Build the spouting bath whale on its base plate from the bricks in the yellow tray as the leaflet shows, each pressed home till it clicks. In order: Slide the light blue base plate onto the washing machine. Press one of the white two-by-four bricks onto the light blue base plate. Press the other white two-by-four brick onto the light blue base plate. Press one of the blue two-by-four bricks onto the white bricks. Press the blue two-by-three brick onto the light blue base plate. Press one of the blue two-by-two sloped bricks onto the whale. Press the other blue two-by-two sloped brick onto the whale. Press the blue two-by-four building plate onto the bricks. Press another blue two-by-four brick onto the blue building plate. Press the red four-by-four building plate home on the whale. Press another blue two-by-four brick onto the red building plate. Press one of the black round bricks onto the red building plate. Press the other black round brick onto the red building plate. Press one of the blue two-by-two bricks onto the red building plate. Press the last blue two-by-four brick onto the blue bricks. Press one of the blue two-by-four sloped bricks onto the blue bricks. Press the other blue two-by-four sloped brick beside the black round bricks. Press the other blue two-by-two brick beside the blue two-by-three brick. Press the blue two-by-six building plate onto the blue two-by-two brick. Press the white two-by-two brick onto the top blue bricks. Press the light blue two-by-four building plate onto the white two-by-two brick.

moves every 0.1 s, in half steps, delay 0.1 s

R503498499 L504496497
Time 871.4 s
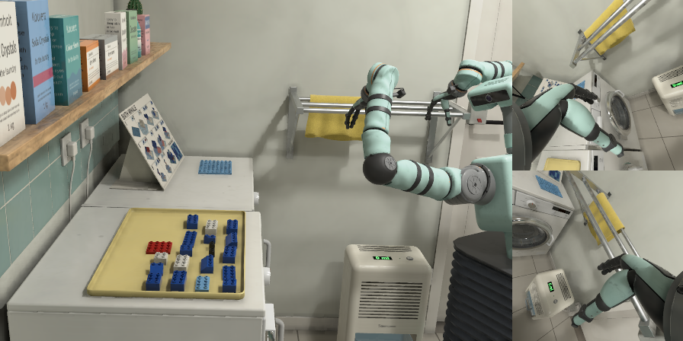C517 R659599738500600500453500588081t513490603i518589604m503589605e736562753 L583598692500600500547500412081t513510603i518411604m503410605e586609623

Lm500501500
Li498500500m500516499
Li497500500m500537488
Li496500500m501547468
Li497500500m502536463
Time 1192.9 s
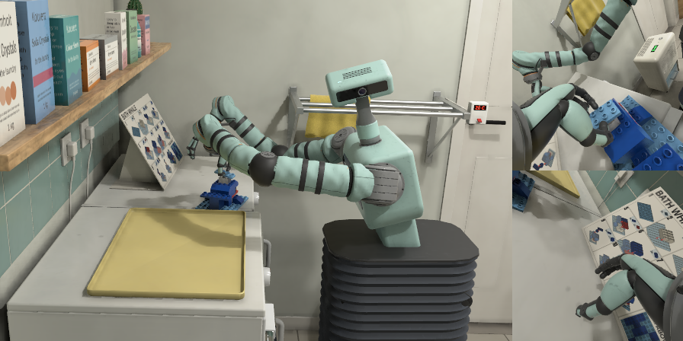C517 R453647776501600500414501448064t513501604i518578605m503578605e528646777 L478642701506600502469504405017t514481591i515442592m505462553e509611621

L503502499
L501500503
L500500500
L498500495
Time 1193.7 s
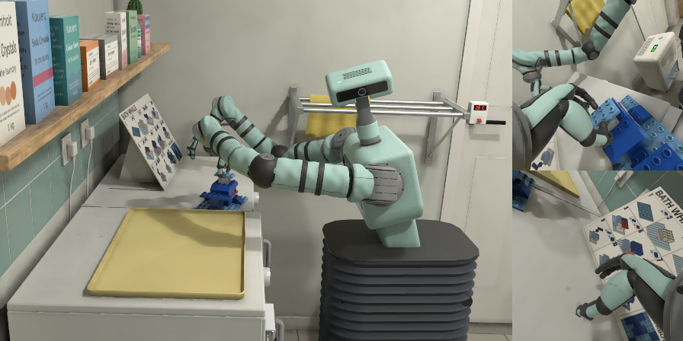C517 R453647776501600500414501448064t513501604i518578605m503578605e528646777 L478643700506600502469504405017t514481591i515442592m505462553e509613621

L507500504
L504500506
L502500505
hold
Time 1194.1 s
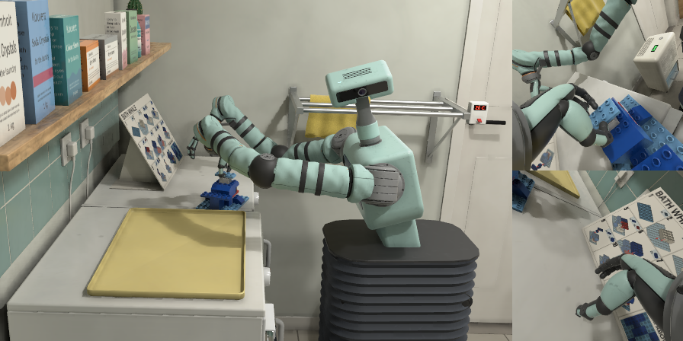C517 R453647776501600500414501448064t513501604i518578605m503578605e528646777 L478643701506600502469504405017t514481591i515442592m505462553e509613621

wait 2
L503498499t500497499i501505499
Lt500501500i500501500
Li500499500
Lt500502500i500498500
L502496496t500503500i500497500
Lt499503500i499496500
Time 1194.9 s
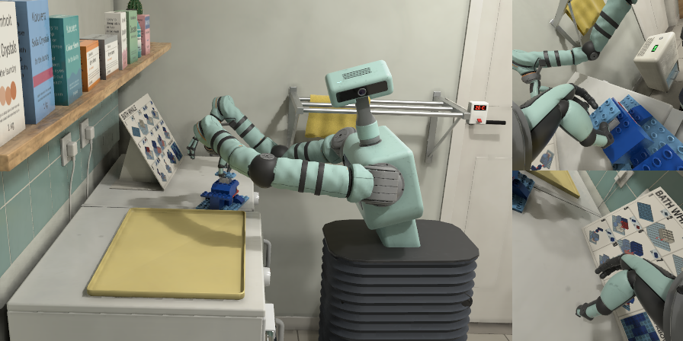C517 R453647776501600500414501448064t513501604i518578605m503578605e528646777 L478643702506600502469504405019t514483591i515441592m505462553e509613622

L504488497t499505500i499493500m500501503
L504480497t499503500i499495500m500500505
L504470497m500500505
L503466499m500500505e503496517
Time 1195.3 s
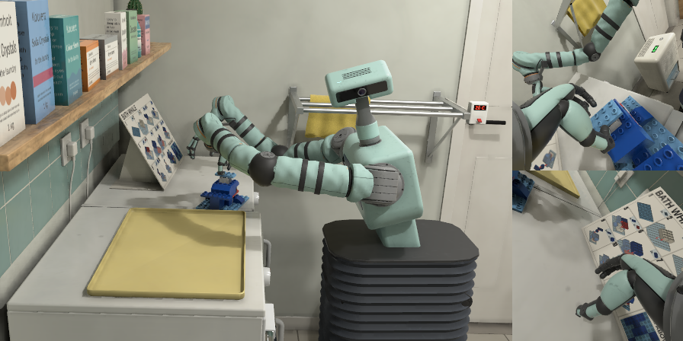C517 R453647776501600500414501448064t513501604i518578605m503578605e528646777 L478640702506600502469504405026t513487591i514435592m505463556e509611622

L503476499m500501504e502504514
Lm500501504
hold
hold
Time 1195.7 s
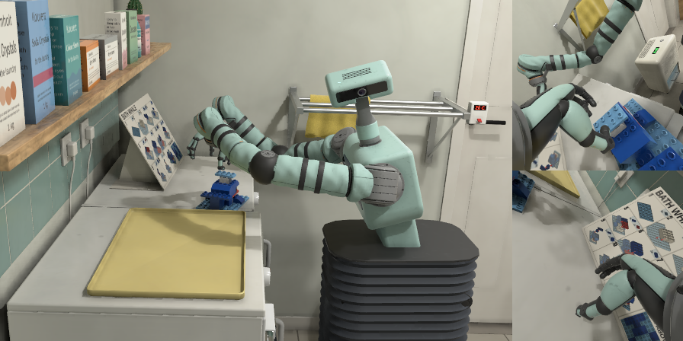C517 R453647776501600500414501448064t513501604i518578605m503578605e528647777 L478637702506600502469504405026t513488591i514435592m505463562e509611623

hold
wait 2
L505496496
hold
hold
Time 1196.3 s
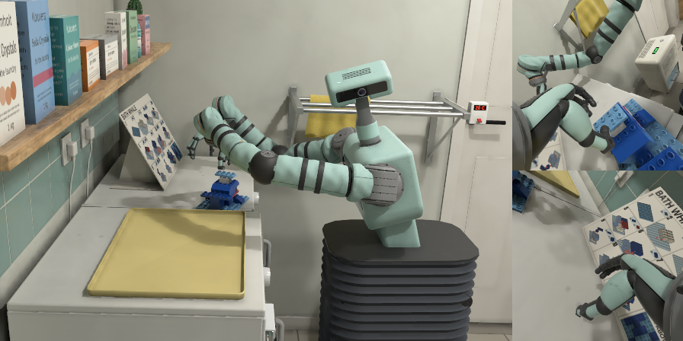C517 R453647776501600500414501448064t513501604i518578605m503578605e528647777 L478636701506600502469504405026t513488591i514435592m505464562e509611623

hold
Li499499501
Lt501503506i499494507
Lt501511512i498485512
Lt502519512i500482511
Lt499519506i501486505
Lt499512501i501492500
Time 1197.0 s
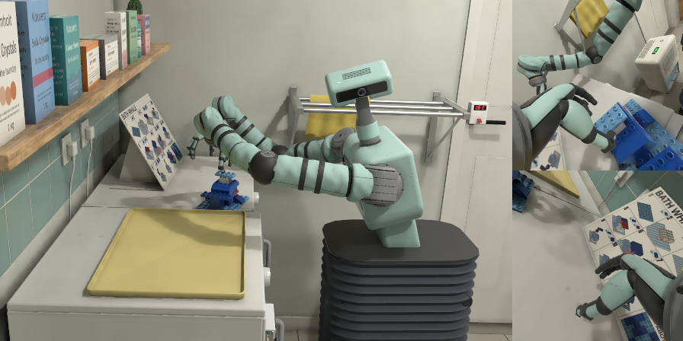C517 R453647776501600500414501448064t513501604i518578605m503578605e528647777 L478636701506600502469504405044t514498602i512419604m505464562e509611623

Lt498505499
Lt499503500
hold
hold
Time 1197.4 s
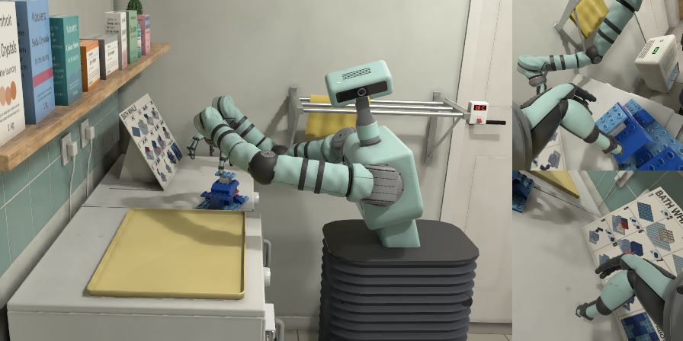C517 R453647776501600500414501448064t513501604i518578605m503578605e528647777 L478636701506600502469504405059t513509603i513412604m505464562e509611623

hold
L505498503499500502500t500493501i500505501
L507498508498500504500t500488501i500511501
L508496511500500504500t500487501i500512501
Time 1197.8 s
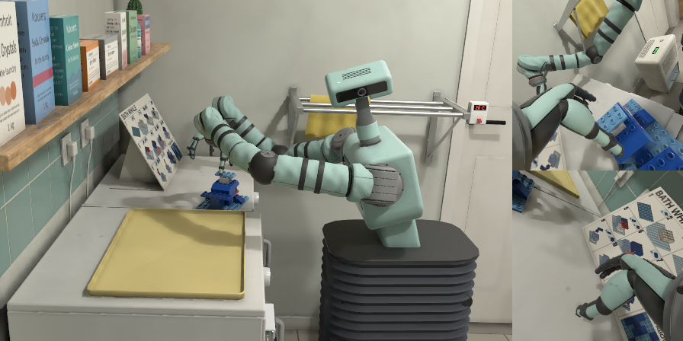C517 R453647776501600500414501448064t513501604i518578605m503578605e528647777 L479636702506600502469503405059t513510603i513413605m505464562e509611623

L508496511500500504500i500509500
L508496511500500504500t500493499i500509499
L508498511500500504500t500496499i500510500
L509498509498500504500t500492500i500509500
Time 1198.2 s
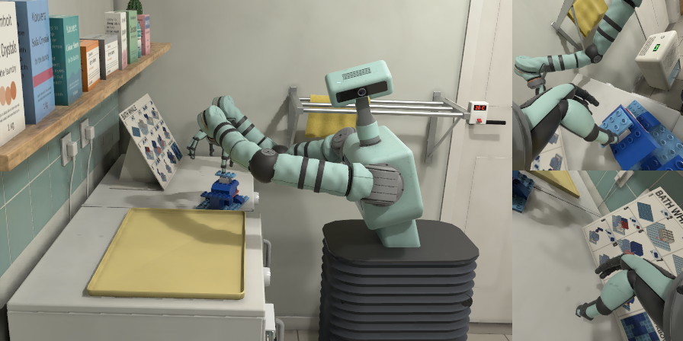C517 R453647776501600500414501448064t513501604i518578605m503578605e528647777 L480636705502600501469502405038t513496605i513427606m505464562e509610625

L509496509498500504500t500491500i500505500
Lt500498500
Lt500494499i501508499m500500498
Lt500499500i500501500m500499500
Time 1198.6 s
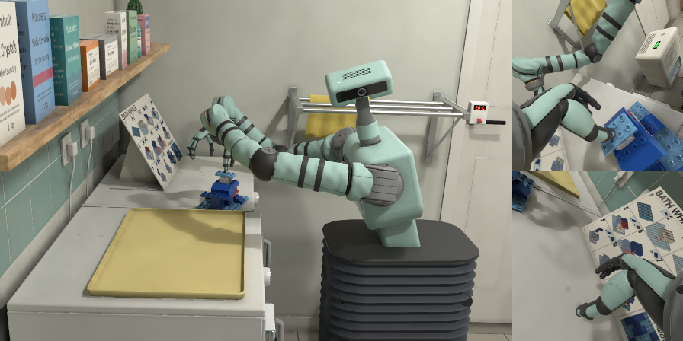C517 R453647776501600500414501448064t513501604i518578605m503578605e528647777 L481636707500600500469500405026t513488605i513435605m505464562e510609627

Lt500498500i500502500m500500501
L503498499t500499500i500497500m500500501
L503504499i500498500
L504512497
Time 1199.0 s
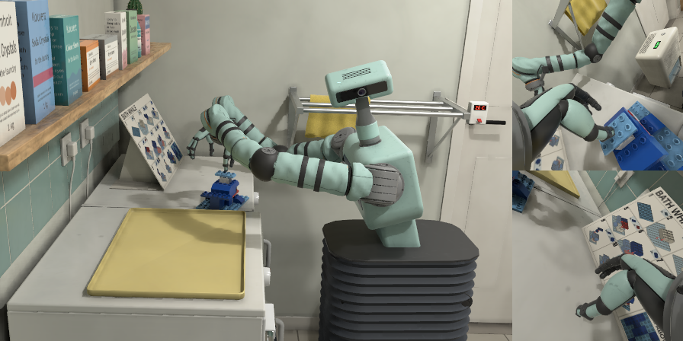C517 R453647776501600500414501448064t513501604i518578605m503578605e528647777 L480636707500600500469500405024t513487605i513438605m505463562e510609627

L504516497
L502514496
L504514497
L501516498
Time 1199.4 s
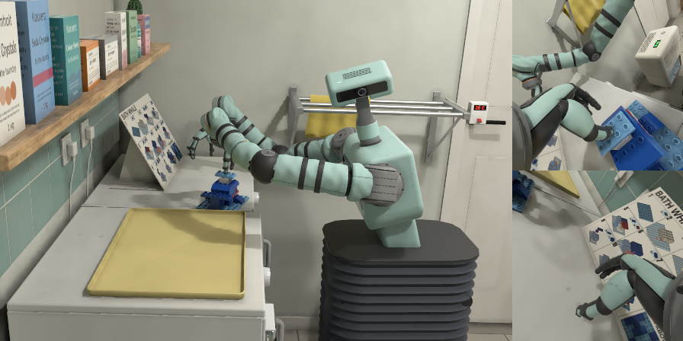C517 R453647776501600500414501448064t513501604i518578605m503578605e528646777 L481639707500600500469500405023t512485604i513436605m505463562e509611626

L501514498
hold
hold
Lt503500501
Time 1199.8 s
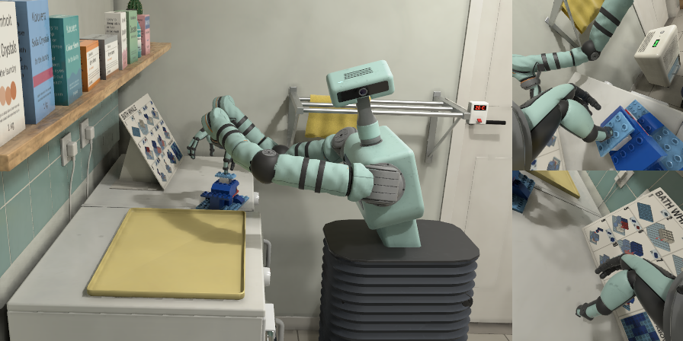C517 R453647776501600500414501448064t513501604i518578605m503578605e528647777 L481640707500600499469499405023t511485604i513436605m505463562e509611627

L499510497
L499502497
L502490496t503504501i500497500
L502464496t503511501i500491500
L505436489t502519500i499486500
